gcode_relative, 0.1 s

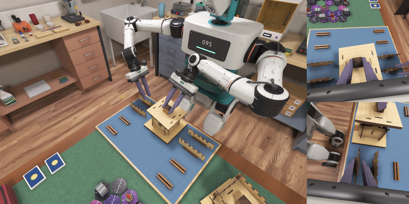R 358 -203 87, 0 47 -88, 100 -1 0, 25. L 404 -5 155, 51 -15 -84, -1 -99 17, 32. Base. Camera 833 324 730, -51 -50 -70, -69 72 -2

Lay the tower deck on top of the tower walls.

T1 G91 G1 X-0.2 Y0.0 Z-0.8
T2 G91 G1 X0.0 Y0.0 Z-1.8 A0.0 B0.0 C0.0 S0.0
